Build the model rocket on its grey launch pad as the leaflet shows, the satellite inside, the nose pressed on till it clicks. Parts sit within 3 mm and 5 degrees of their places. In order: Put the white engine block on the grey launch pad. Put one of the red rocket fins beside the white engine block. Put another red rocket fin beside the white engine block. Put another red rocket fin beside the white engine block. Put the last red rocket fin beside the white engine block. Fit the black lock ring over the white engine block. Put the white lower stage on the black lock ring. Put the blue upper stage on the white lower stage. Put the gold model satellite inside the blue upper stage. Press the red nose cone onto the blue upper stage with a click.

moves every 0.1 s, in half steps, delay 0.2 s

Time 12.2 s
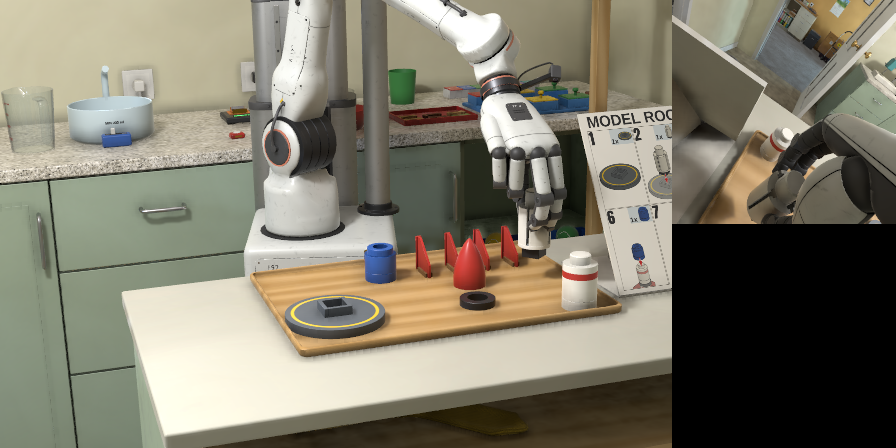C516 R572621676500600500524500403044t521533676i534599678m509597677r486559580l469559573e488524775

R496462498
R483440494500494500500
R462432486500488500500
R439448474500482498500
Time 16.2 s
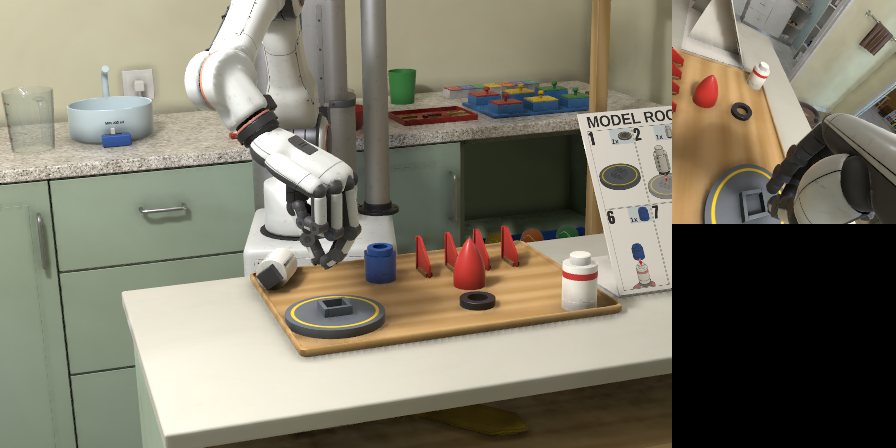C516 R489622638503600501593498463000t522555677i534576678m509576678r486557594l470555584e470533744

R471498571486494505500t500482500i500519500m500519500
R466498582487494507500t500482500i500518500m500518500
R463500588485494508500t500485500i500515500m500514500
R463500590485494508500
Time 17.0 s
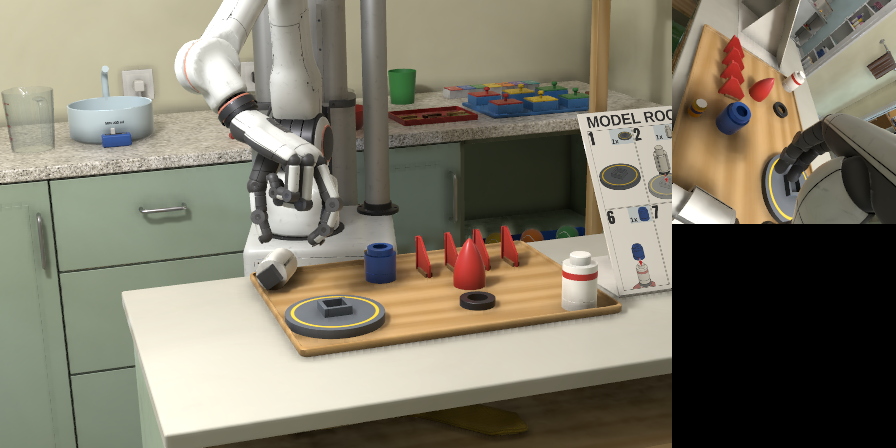C516 R474622671495597476596498471064t522524677i534609678m509609678r486557594l470555584e475522782

R470512565490494505500
R479520548494496505500
R487530527498498504500
R493526513
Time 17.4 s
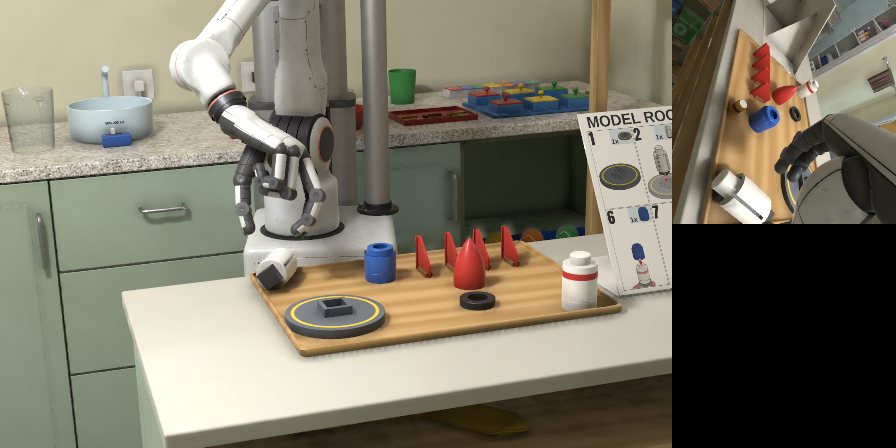C516 R468625685492594466597499475064t522523677i534609678m509609678r486557594l470555584e480523795

R496512504
hold
hold
hold
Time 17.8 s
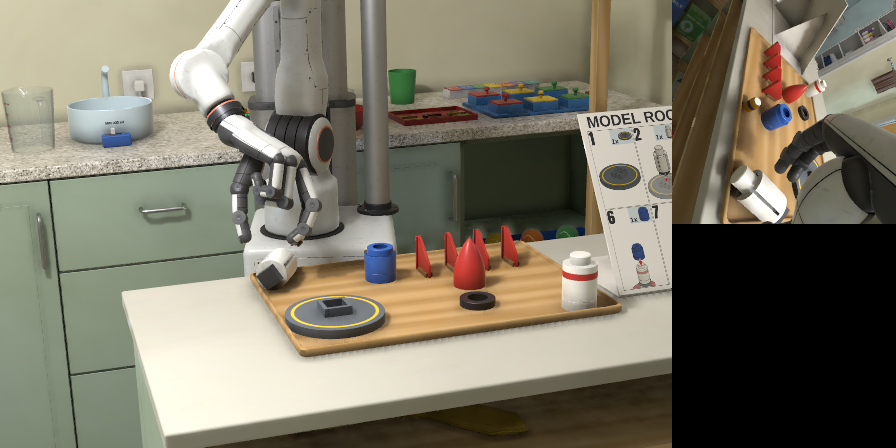C516 R467628686491594467597500476064t522523677i534609678m509609678r486557594l470555584e480523795

hold
R500500500
R502502500
hold
R500500500
hold
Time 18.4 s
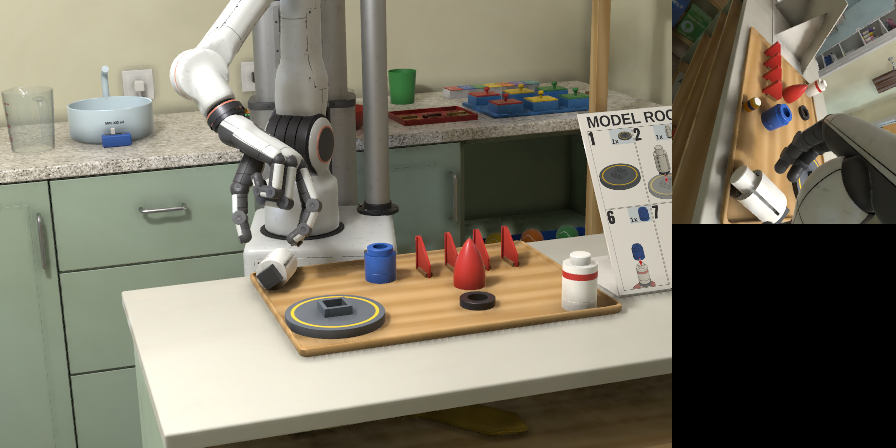C516 R467629686491594467597500476064t522523677i534609678m509609678r486557594l470555584e480523795

hold
R507514493500498500500
R513530489500496498500
R509544491
R504546496
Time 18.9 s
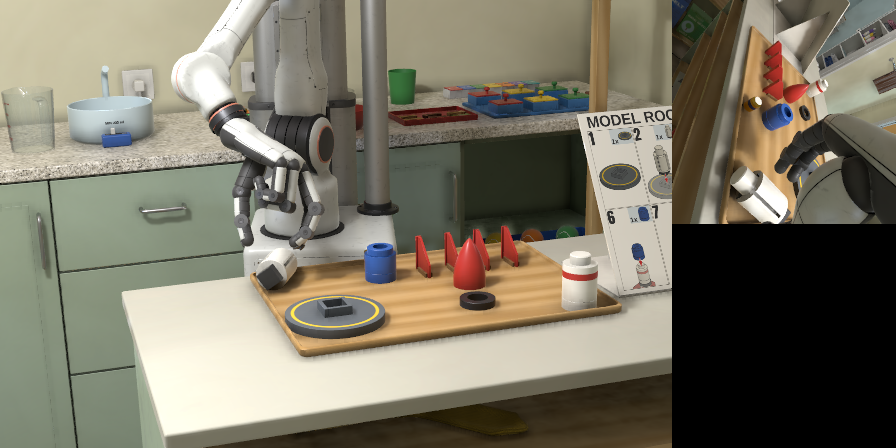C516 R469632685492594467597500477064t522523677i534609678m509609678r486557594l470555584e479522792

R500540500
R500530502
R500516502
hold
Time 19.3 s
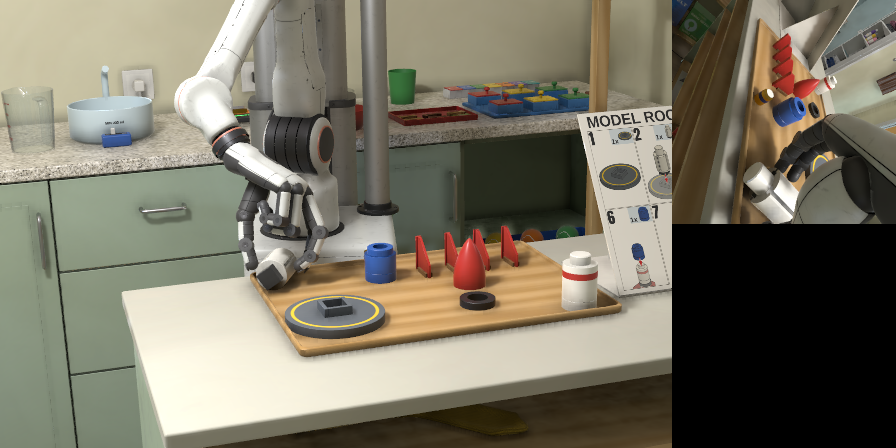C516 R469641684493594467597499477064t522523677i534609678m509609678r486557594l470555584e476522787

R498500500
hold
Rt500504500i500497500m500497500
Rt500506500i500494500m500495500
Rt500506500m500495500
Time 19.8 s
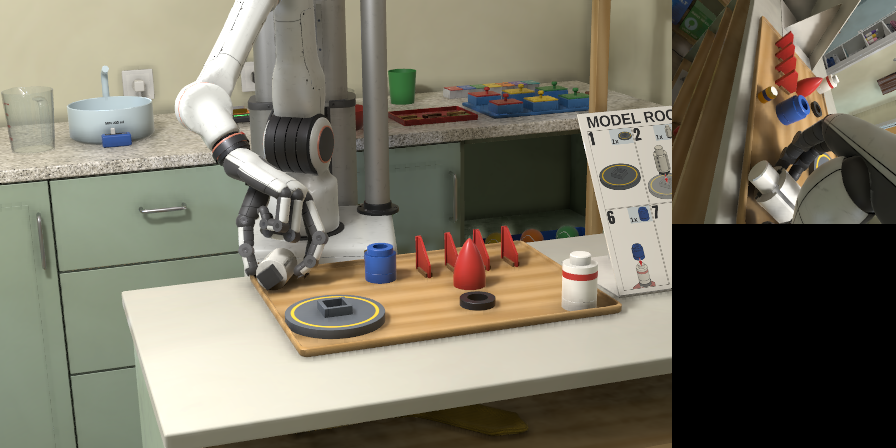C516 R469642684493594467597499477063t522524677i534608678m509608678r486557594l470555584e476522786

Rt500505500i500494500m500495500
Rt500504500i500494500m500495500
Rt500504500i500494500m500499500
Rt500499500i500499500m500499500
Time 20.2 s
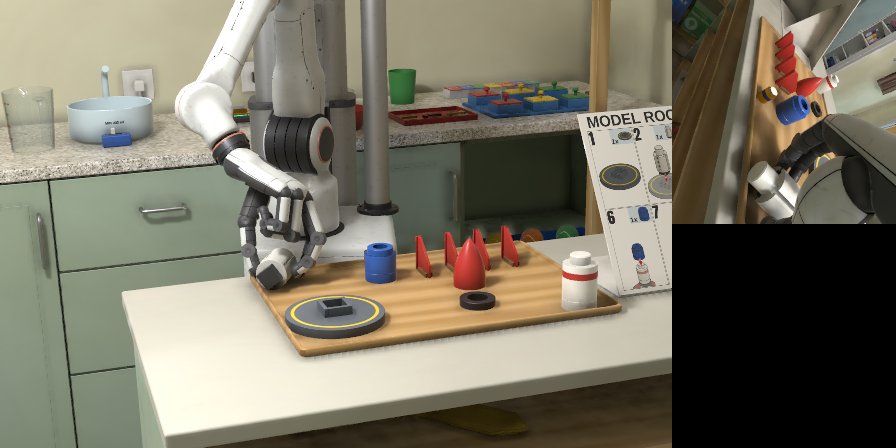C516 R469642684493594467597499477050t522531677i534601678m509602678r486557594l470555584e476522786

Rt500509499i500496499m500496499r500500498l501500499
Rt501518496i499491498m500491497r500500496l501501496
Rt502525494i499488497m500488496r500500496
R500496500r500500496l501501496
R500480502t502525494i498486497m499487496r500500496l501501496
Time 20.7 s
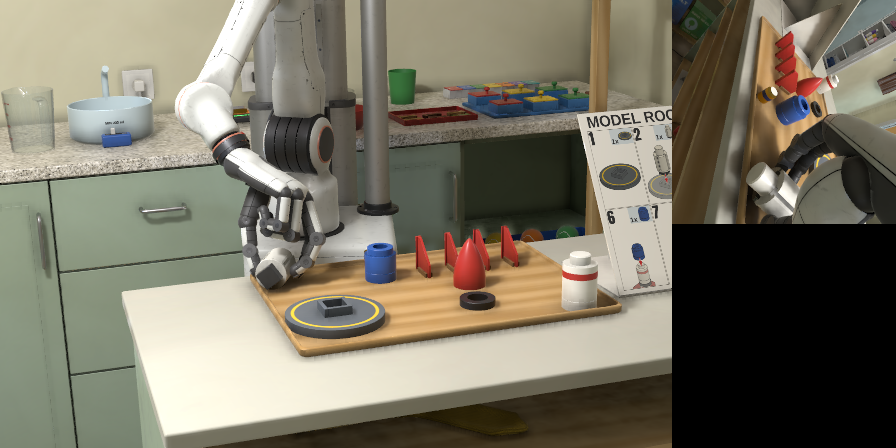C516 R469642684493594467597499477046t522533677i534599678m509601678r486557591l470556582e476522786

R500464502t502524494r500501496
R500454502r500501496l500501497
R500454500r500501496l500501497
R500470500
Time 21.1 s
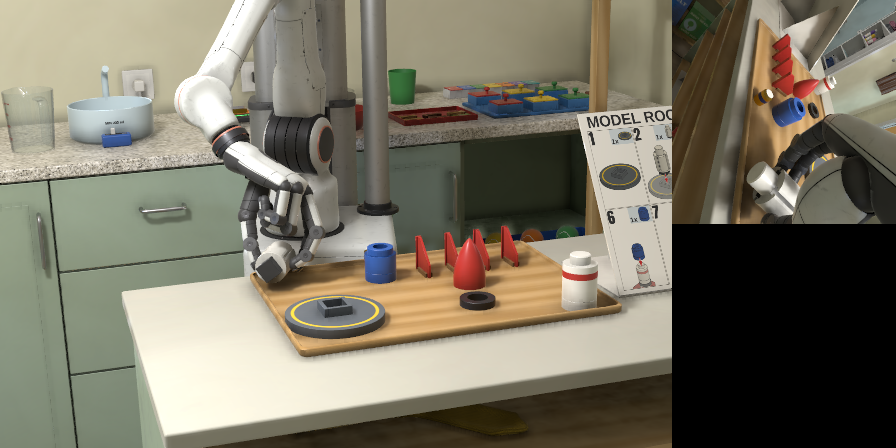C516 R469636684493594467597499477045t522533676i534598678m509601678r486558586l470557577e478522790

Rr500501496l500501497
hold
hold
R508492481516504496500r499502498l500501499
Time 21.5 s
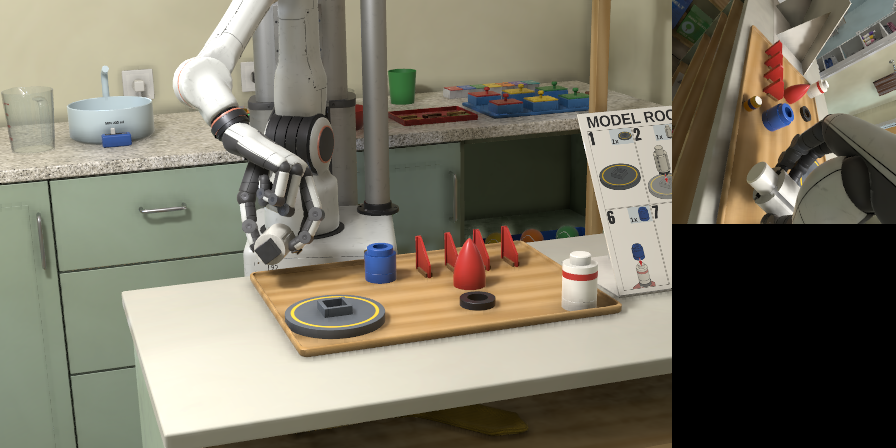C516 R469631684493594467597500477045t522533676i533598678m509600678r486559582l470558574e479522792

R516486458533508493500
R520484440545512487500
R522484434551514485500
R521484432551516483500
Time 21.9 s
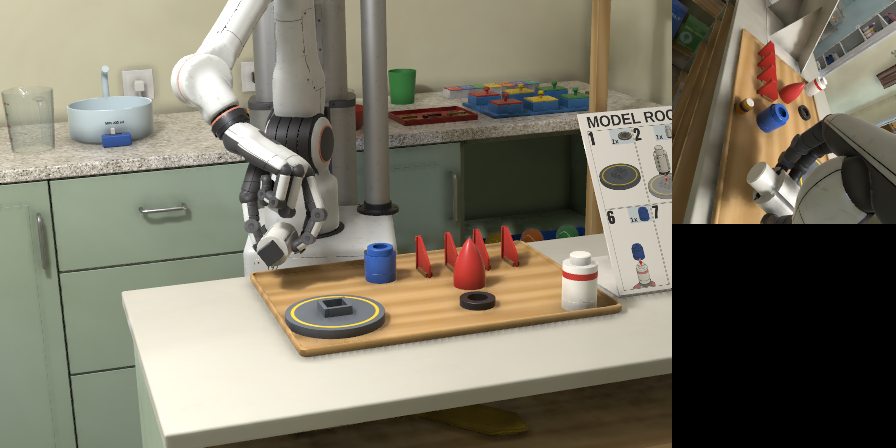C516 R472630679495598483596500473045t522533676i533598678m509600678r486560580l469560572e473523778

R523484431550516481500
R522484434548516479500
R520486436548516477500
R520488438546516475500
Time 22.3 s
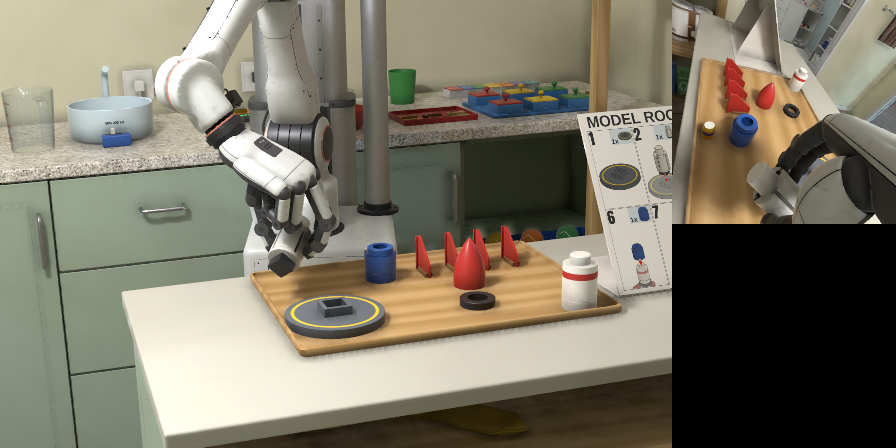C516 R478626666508597524593501462045t522533676i533598678m509600678r486560580l469560572e466531749

R520490438546516475500
R520490438546516473500
R520490440545516471500
R518492442543516472500
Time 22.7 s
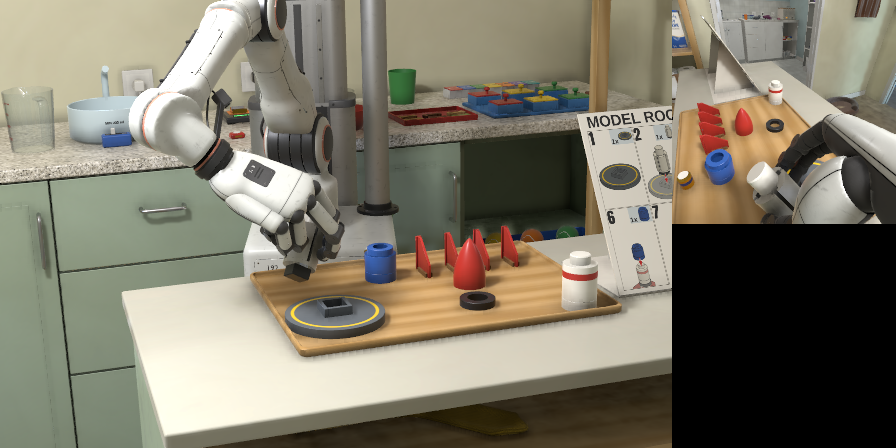C516 R483623653528579555588502452045t522533676i533598678m509600678r486560580l469560572e459550724

R519498444541516470500
R517506450539516470500
R514516460532514475500
R510528477519508484500
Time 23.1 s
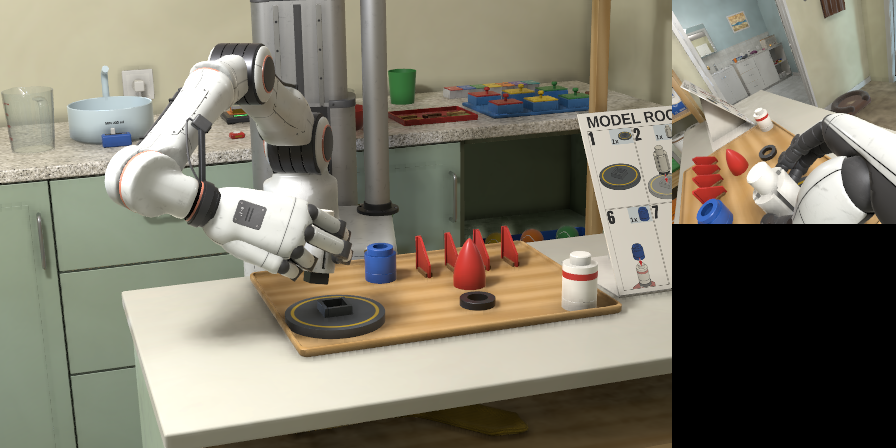C516 R489621641549549572582503443045t522533676i533598678m509600678r486560580l469560572e455575708

R505528489509506491500
R500514498
R498502500498502498500
hold
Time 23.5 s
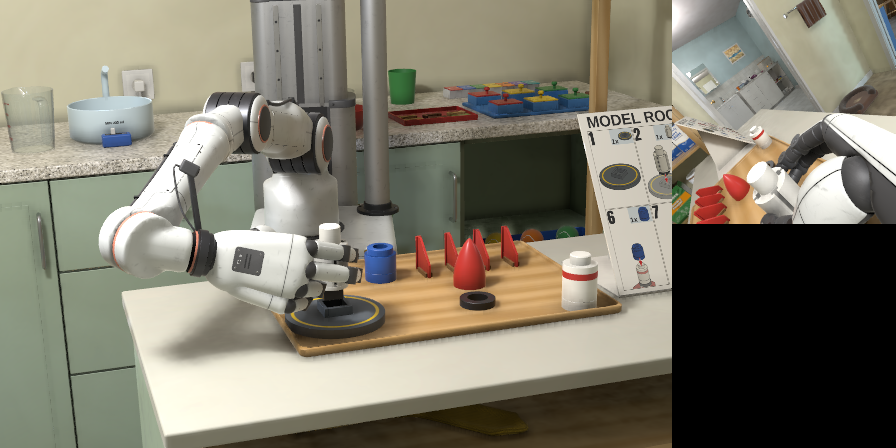C516 R491626636557533575579503439045t522533676i533598678m509600678r486560580l469560572e454585705

R500498502
R500496504
R505496506
R507498507
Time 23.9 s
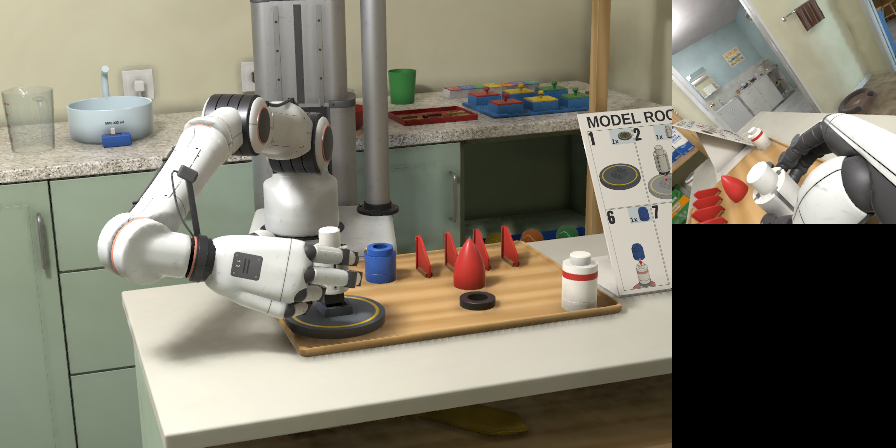C516 R491626636558533575579502438045t522533676i533598678m509600678r486560580l469560572e454585705

R505502506
R502506502
R500508502
R500508502
